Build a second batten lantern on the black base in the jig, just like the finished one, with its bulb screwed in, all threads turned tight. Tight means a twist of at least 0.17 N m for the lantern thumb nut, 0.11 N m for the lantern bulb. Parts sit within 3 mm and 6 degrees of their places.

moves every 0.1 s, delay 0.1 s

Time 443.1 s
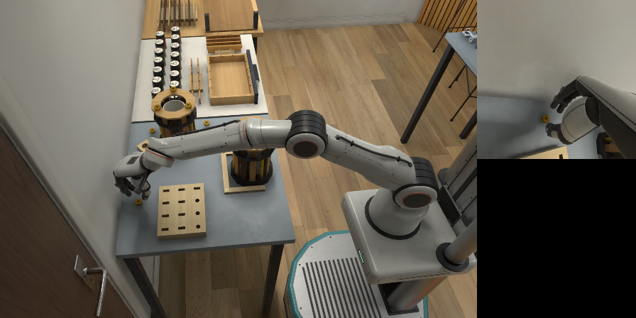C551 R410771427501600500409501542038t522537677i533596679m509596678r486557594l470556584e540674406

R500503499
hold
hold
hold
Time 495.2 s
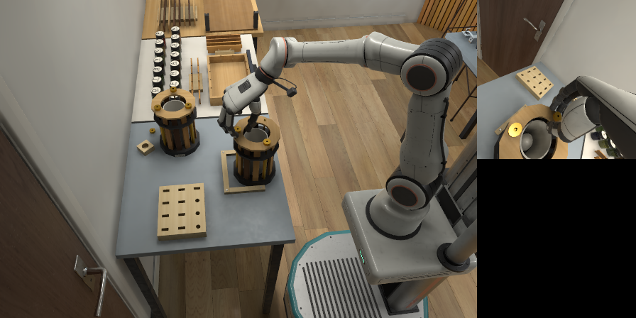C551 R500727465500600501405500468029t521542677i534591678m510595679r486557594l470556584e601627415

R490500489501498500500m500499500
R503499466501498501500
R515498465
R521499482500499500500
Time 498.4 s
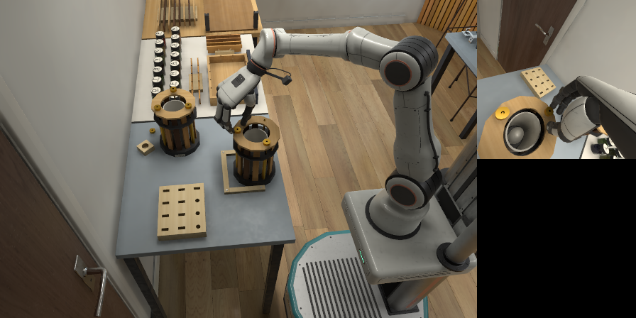C551 R496727470501600500412501452028t521542677i534592678m509591678r486557594l470556584e594631422

R516499463501498501500m500501500
R523498476
R519499498500499500500
R501499525499498500500
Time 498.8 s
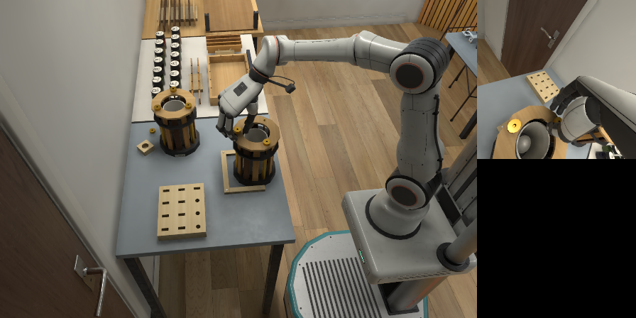C551 R499727460501600501413501451028t521541677i533590678m509590678r486557594l470556584e599627416

R483500538m500499500
R478501526500499499500m499494499
R483501501501498499500
R500499475501498500500m500499500
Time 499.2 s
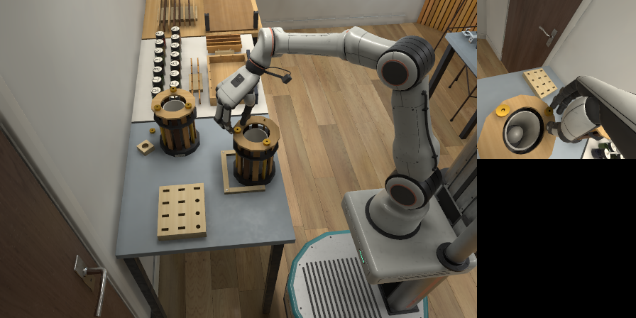C551 R496727470501600500414501448028t521542677i534593679m509591678r486557594l470556584e593631423

R517499464501499501500m500501500
R525498477500499501500
R520499499500498500500
R500500525499498500500
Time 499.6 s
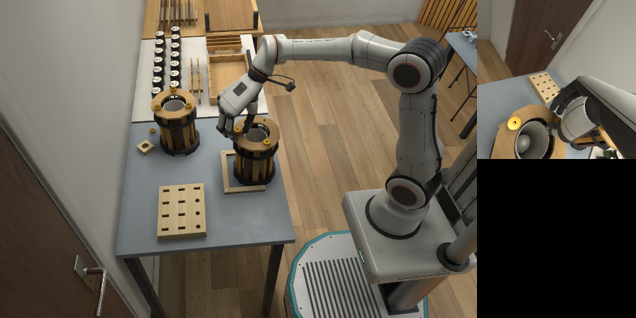C551 R499727460501600501416501447028t521541677i533591678m509590678r486557594l470556584e598628417

R481500537499498500500
R477501524m500495499
R483500500501499499500
R502499475501498500500
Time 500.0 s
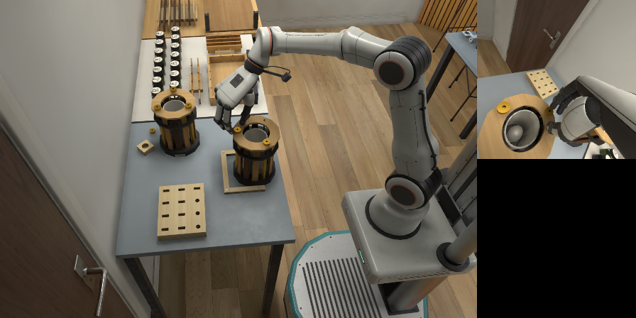C551 R495727470501600500417500444029t521542677i534592679m509591678r486557594l470556584e592632424

R519499466501498501500
R526498478
R520499499500499500500
R499499525499498500500
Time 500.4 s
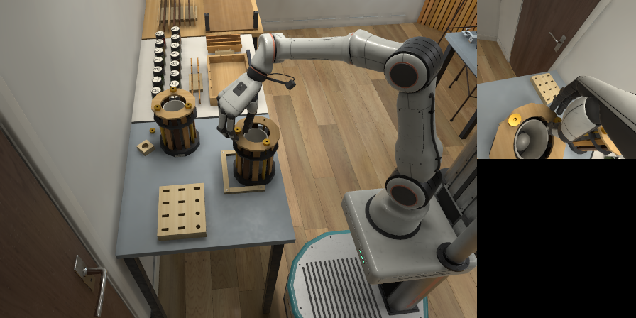C551 R499727460501600501419501442028t520541677i533591678m509590678r486557594l470556584e597628418

R479500536499498500500
R475501524500498499500m499495498
R484501499
R504499475501499500500
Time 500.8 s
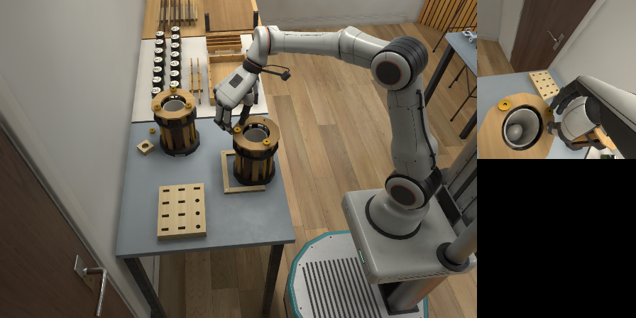C551 R495727470501600500421501439028t521542677i534592679m509591678r486557594l470556584e590633425

R521499467501498501500
R527498480500498501500
R520499501
R498499525499499500500
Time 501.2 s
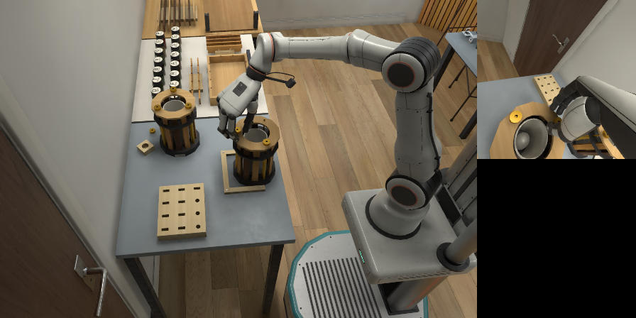C551 R500727460500600501422501437027t521542677i533591678m509590678r486557594l470556584e596629419

R478500535499498499500
R474501522500498499500
R484501498
R505499476501499500500
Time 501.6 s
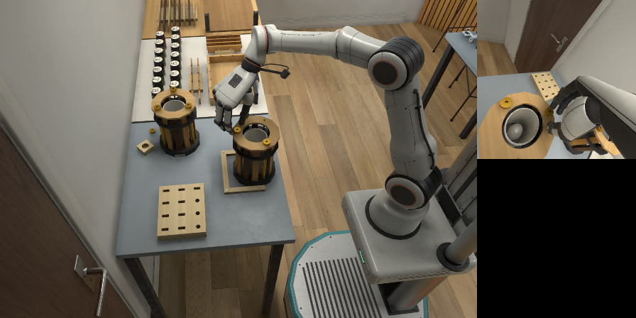C551 R495728469501600500424501435028t521542677i534593679m509591678r486557594l470556584e589634426

R523498468501498501500
R527498481500498501500
R519499503500498500500
R496500525
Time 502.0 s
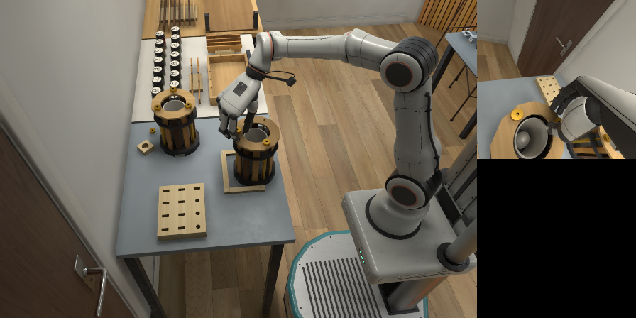C551 R501727460500600501425501433027t521542677i533591678m509590678r486557594l470556584e595629420

R475500534499498499500
R472501522
R483501499501499500500
R506499476501499501500
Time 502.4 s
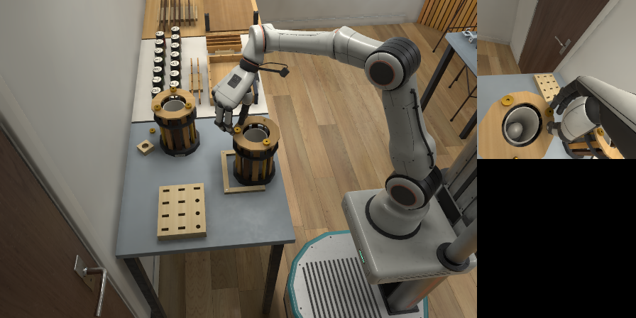C551 R495728469501600500427501431028t521542677i534592679m509591678r486557594l470556584e588635428

R523498468501498501500
R521498477
hold
hold
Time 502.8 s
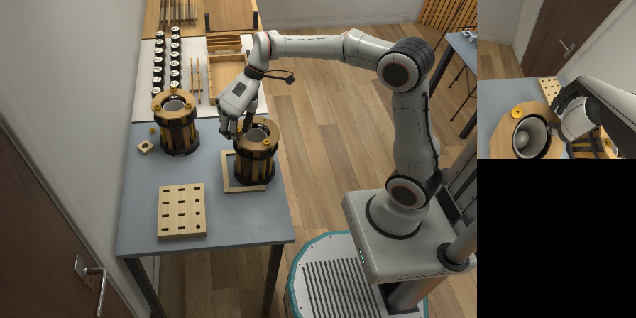C551 R500727459500600501429501430028t521542677i533591678m509590678r486557594l470556584e594630421

hold
hold
R501499499
R505499502
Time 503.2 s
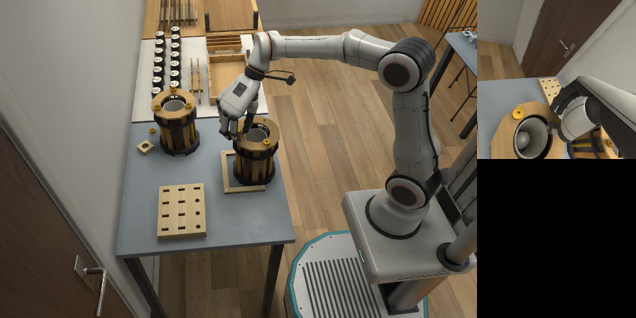C551 R500727460501600501429501430027t521542677i533591678m509590678r486557594l470556584e593630421

R512499508500499500500
R505499518
R483499530500498500500
R471500527
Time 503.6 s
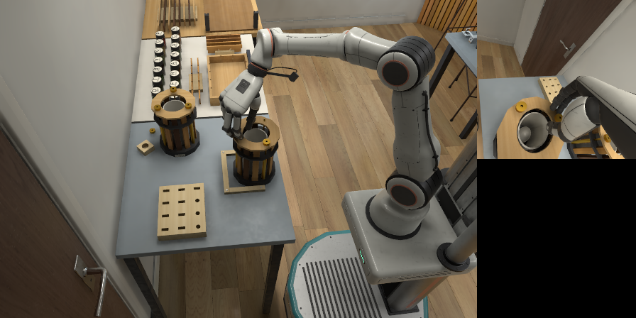C551 R502727463500600500429500429029t521542677i533590678m509594679r486557594l470556584e593631422

R476501507500499500500
R496500485501498500500
R519498469501498501500
R529498474
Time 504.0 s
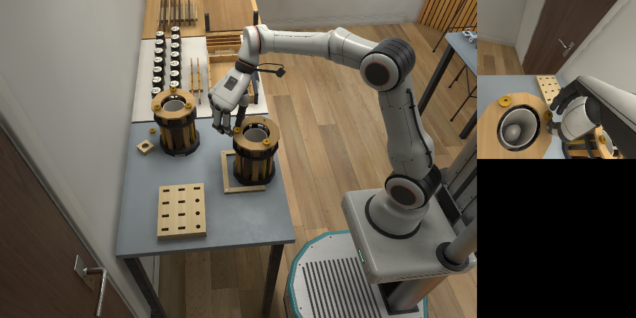C551 R494728467502600500432501427027t521542677i533591678m509590678r486557594l470556584e586635427

R526499493500499501500
R506499516499498500500
R481499530499498499500
R471501527500498499500
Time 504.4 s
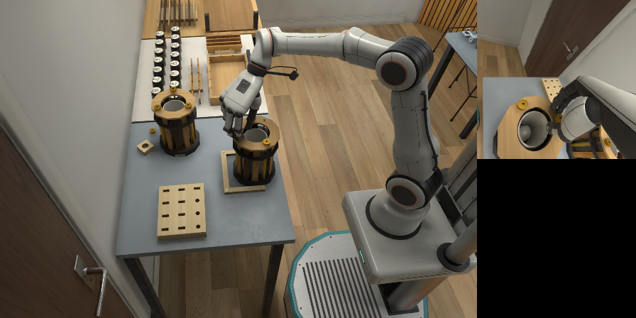C551 R501727464500600500434500425030t521542677i533590678m509596679r486557594l470556584e593631423

R482502508500498499500
R499500494500498500500
R511499488500498502500i500497499
R512499490500498502500i500497499
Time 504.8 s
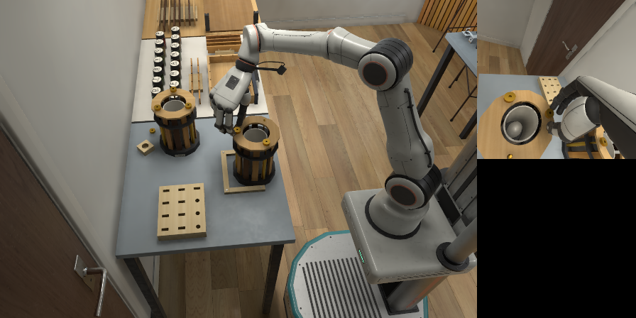C551 R495728467501600500436500423028t521542677i534591678m509590678r486557594l470556584e586636429

R507499495i500499499
Ri500501500
hold
hold
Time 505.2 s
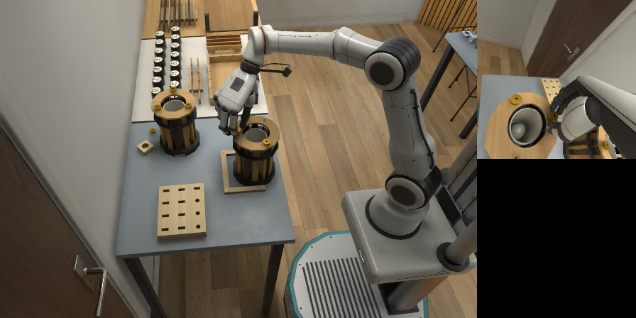C551 R498728465499600500437499422027t521542677i534590677m509590678r486557594l470556584e588634427

hold
R500500499499500500500
R499500499t500504500i500498500m500498500
Rt500506500i500496500m500495500
Ri500496500
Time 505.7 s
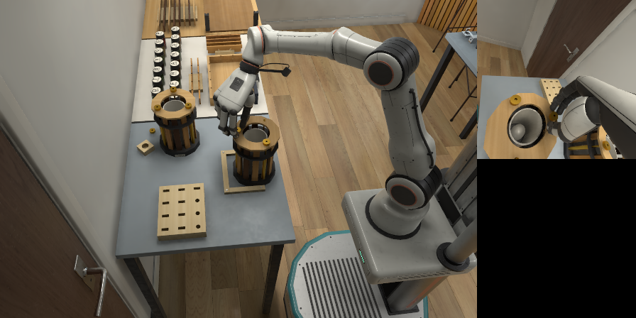C551 R498728465500600499437499422027t521542677i534590678m509590678r486557594l470556584e588635427

Rt500506499i500496500m500495500
Rt500506499i500495500m500495500
Rt500501500i499500500m500499500
Rt501514496i499494498m500495497r500501498l500500499
Rt503528490i498488495m499488494r500500496l500500496
Rt504538484i497482493m499483491r500500496l501500496
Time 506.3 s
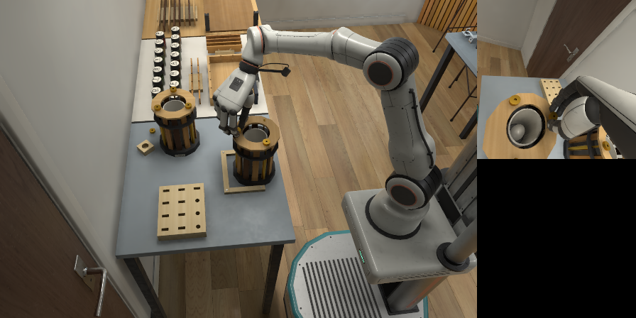C551 R497728465500600499437499422017t521548677i533586678m509585678r486557593l470556584e588635427

Rr500500496l501501496
Rm499483492r500500496l501501496
Ri497483494r500500496
Rr500501496l500501497
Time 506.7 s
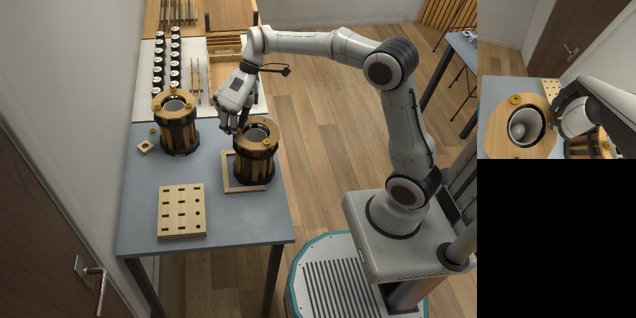C551 R498728465500600499437499422012t521551676i534585677m508584677r486557588l470557579e588635427

R500499499500502501500r500501496l500501497
R500499499500508501500
R500499499500515500500r499501496l500501497
R500499499500518500500
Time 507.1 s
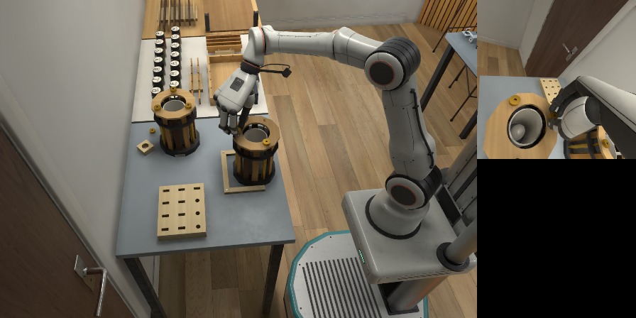C551 R498728465499600499436498424012t521551676i534584677m508584677r486558584l470558575e589634427

R500499499500518501500
R500499499500518501500r500502498l500501499
R500499499500517500500
R500499499501510500500
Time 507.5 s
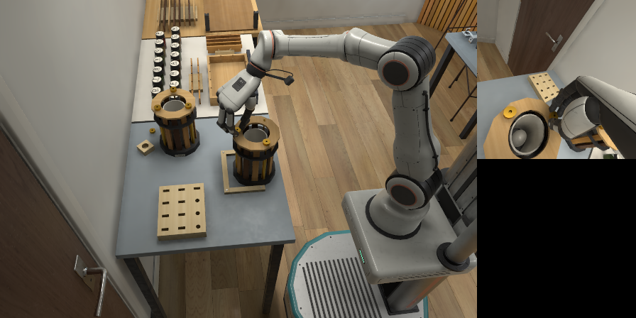C551 R498728465499600498416498445012t521551676i534584677m508583677r486559580l469559573e595630422

R500499499501504501500
hold
hold
R500499499500508500500
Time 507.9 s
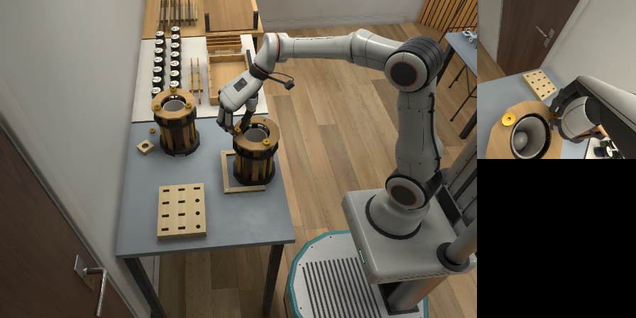C551 R498728465499600499412498453012t520551676i534584677m508584677r486560580l469560572e597629419

R500499499500516500500
R500499499501519500500
R500499499501520500500
R500499499501520500500
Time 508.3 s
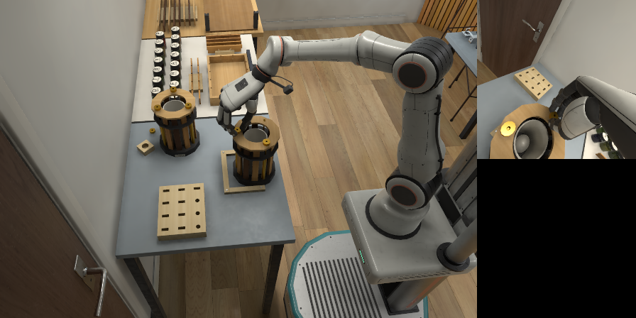C551 R498728465499600499404499471012t520551676i534584677m508584677r486560580l469560572e600627415

R500499499501520500500
R500499499501519500500
R500499499501519501500t507535485r499501499
R500499499501520501500
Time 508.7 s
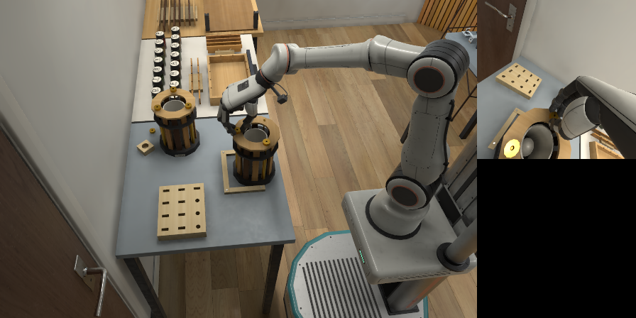C551 R498728465500600499400500500012t519551676i534584677m508584677r486560580l469560572e606625409

R500499499501518500500
R500499500501511500500
hold
hold
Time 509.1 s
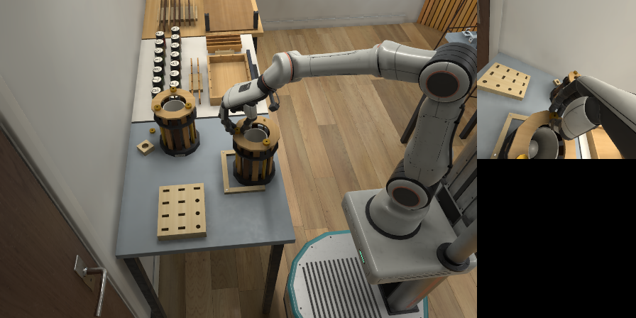C551 R498728464499600500403499523012t518550676i534583677m508584677r485560579l469560572e610624405

Rt510536486i496484494r500501500
R500499500500501500500t508527490i497488496m500486494
Rt503509497i499496498m500495498r500500499
Rt500500499i501500500m500501500r500499500
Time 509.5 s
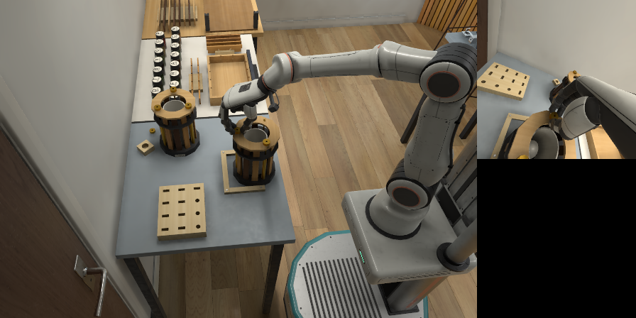C551 R498728464498600500403498524013t518550676i534583677m508584677r486561579l469560572e610624405

Rt500499500i500501500m500501500
Rt500499500i500502500m500502500
Rt500499500i500503500m500502500
R501500500500500499500t501495500i500505500m500505500r500500502l500499502
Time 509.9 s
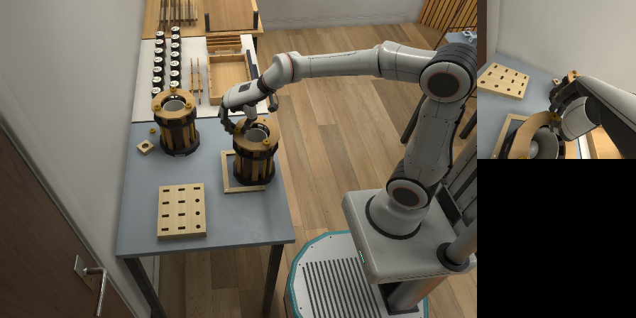C551 R498727464498600500403498524018t518547676i534585677m508586678r486560579l469560572e610624405

Rt503495500i500506500r500499502l500500504
Ri499504500m501502500r500498508l500499505
Rt502499500i499501500r500498506l501497508
R501499500500499500500m501500500
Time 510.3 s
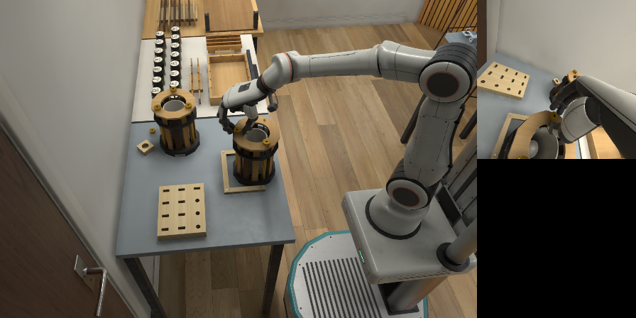C551 R498728465499600500403499524028t520542676i534591677m508591678r486559583l468559576e610624405

R499499501500492500500r500500503l501499503
R498498501500485499500r500500503l501500502
R498499501499482499500l501500502
R500499500499481499500r500500503
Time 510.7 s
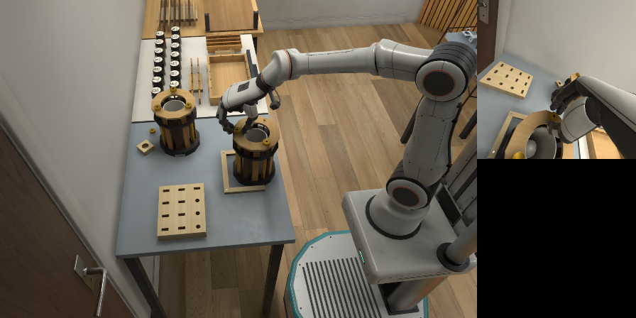C551 R497727465500600500401500513027t521542676i533591677m509591678r486558589l469556582e608624407

R501499500500481500500r500500503l501499502
R501499500500481501500r500500503
R500500500499482500500
R500500500499482500500
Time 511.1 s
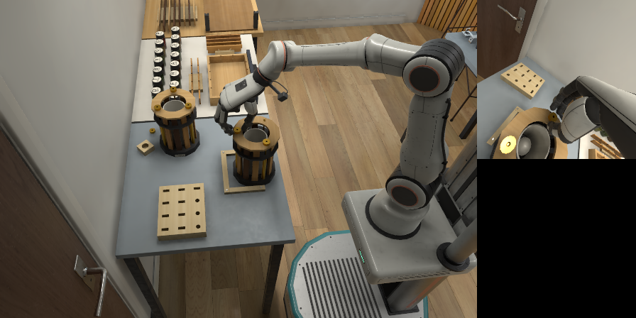C551 R497727465500600501401500484027t521542676i533591677m509591678r486557592l470555585e603626412

R501500500499482500500r500500501
R501499500499482500500
R501500499499481499500
R501500499499481499500
